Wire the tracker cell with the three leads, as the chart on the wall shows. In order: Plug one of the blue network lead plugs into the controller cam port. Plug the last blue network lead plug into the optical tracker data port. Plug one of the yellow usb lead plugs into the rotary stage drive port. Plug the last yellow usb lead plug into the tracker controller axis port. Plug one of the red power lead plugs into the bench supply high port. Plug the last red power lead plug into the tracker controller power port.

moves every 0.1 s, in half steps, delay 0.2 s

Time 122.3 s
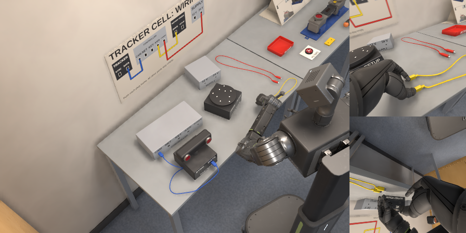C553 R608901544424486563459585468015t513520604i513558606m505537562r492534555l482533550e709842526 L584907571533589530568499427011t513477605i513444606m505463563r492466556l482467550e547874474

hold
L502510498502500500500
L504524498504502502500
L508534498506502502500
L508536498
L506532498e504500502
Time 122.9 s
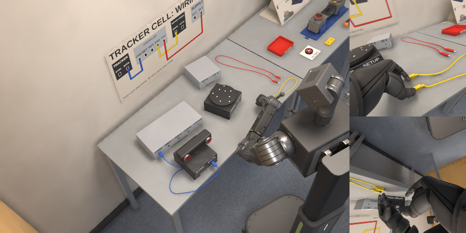C553 R608901544424486563459585468015t513520604i513558606m505537562r492534555l482533550e709842526 L584909571533589531568500426011t513477605i513444606m505463563r492466556l482467550e547875474

L504526500e498496506
L502516500e496494508
hold
hold
hold
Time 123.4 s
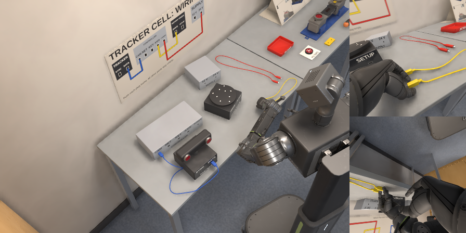C553 R608901544424486563459585468015t513520604i513558606m505537562r492534555l482533550e709842526 L585915571533589532567502426011t513477605i513444606m505463563r492466556l482467550e548875474

hold
L498500496t500494500i501506500
hold
Li501507500
Lt499495500i500506500
Lt499495500i500506500
Lt499495499i500507499
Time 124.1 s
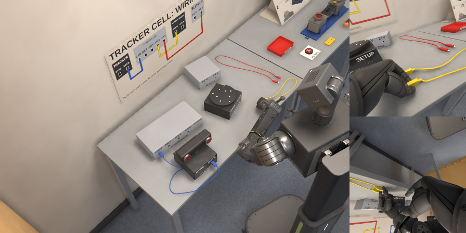C553 R608901544424486563459585468015t513520604i513558606m505537562r492534555l482533550e709842526 L585915571533589532567502426003t513472605i514450606m505463563r492466556l482467550e547875474

Li501505498
Lt500492497i502509496m500500498r500500498l500500499
Lt500488495i502512495m500500497l500500498
Li502511496r500500497l501500498
Lt500491497i501508497m500500497l501500498
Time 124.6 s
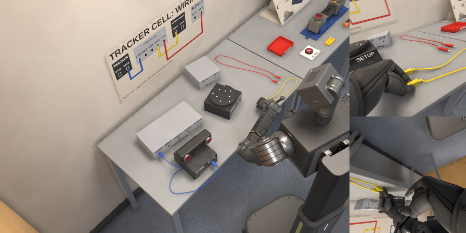C553 R608901544424486563459585468015t513520604i513558606m505537562r492534555l482533550e709842526 L585915571533589532567502426000t513471605i514453606m505463562r492466555l482467550e547875474

Lt500493498m500500497r500500498l501500498
R496498496 L500496496r500500498l500500498
R480490491498498504500 L498480496m500500497r500500498l500500498
R457482486496494506500e481514513 L496458492
R423470478495492510500e463528524 L487426489t501492498m500500498r500499498l500499498
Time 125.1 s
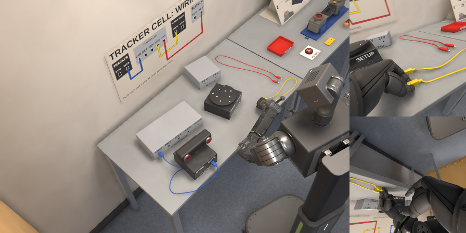C553 R608901544424486563459585468015t513520604i513558606m505537562r492534555l482533550e709842526 L585915571533589532567502426000t513470604i513453606m505463558r492467552l483467547e547875474

R395458475 L477404483500502502500
R373450482 L457394484494508506500t501490497m500500498
R366448497502500498500 L439396491489514513500t502489496i502510496m500499498r499499498l500499499e437464523
R367452521504504492500 L426410496483522519500t502487496i502512496e420440538
R376456538505506490500 L422424500477526523500t502486495i503514495l500499499e406418549
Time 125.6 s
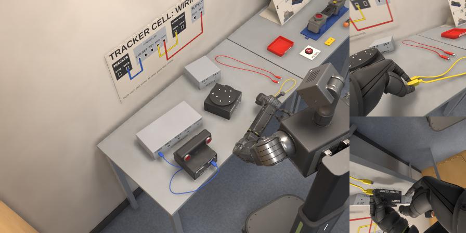C553 R593896541422484561455582465015t513520604i513558606m505537562r492534555l482533550e701848530 L582901569532589531567502426000t513470605i513453605m505463555r492466549l482466544e542874474

R396466545 L426438498473528527500t502485495i503515494m500500499r500499499e401396553
R422476542502502494500 L436448493471530527500t502484494i503517493e403378555
R451484528 L445458485469528528500i500517492r500499499e411364553
L453468474467526528500t504484494e424362546
R492496504 L458476460465522528500e440362539
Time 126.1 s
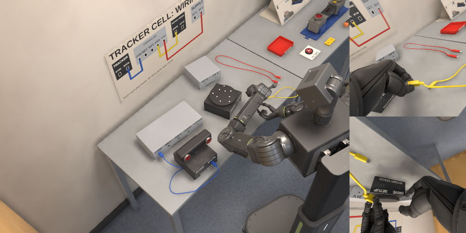C553 R569888549423486563458585468015t513520604i513558606m505537562r492534555l482533550e679851543 L567887568520597512552500414000t512469604i513453606m505462553r492464547l482465543e522853484

L459484450465520526500e453370530
L459490448469514522500e465390520
L462496452475508517500e474418509
L474498465483504511500e484444505
Le494470504
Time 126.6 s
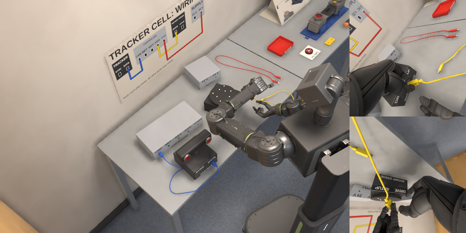C553 R567887551423486563458585468015t513520604i513558606m505537562r492534555l482533550e677850544 L559883561504600491540490409000t513470604i514454605m505462553r492464547l482465543e513833489

Lt502486495i503514495
Lt502488495i502512495
Lt501492497i500507497
Lt501493498i499508497
Lm500500501r500500501
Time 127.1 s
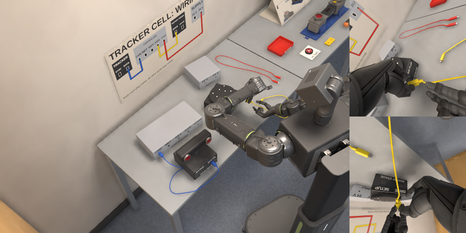C553 R567887551423486563458585468015t513520604i513558606m505537562r492534555l482533550e677850544 L556883556499599483539485409000t514470604i515453606m505462553r492464547l482465543e511826490

hold
hold
hold
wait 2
R490498506496502502500
R481496513492502502500
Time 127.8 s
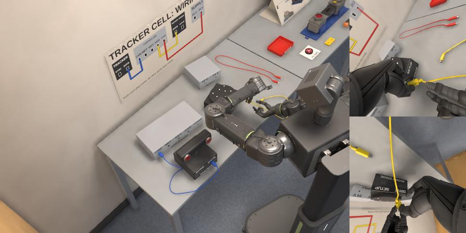C553 R567887551423486563458585468015t513520604i513558606m505537562r492534555l482533550e677850544 L556883556499599483539485409000t513470605i513453606m505462554r492464548l482465543e511826490

R473494519492502502500
R471494523494502502500
R471494521
R475494519
hold
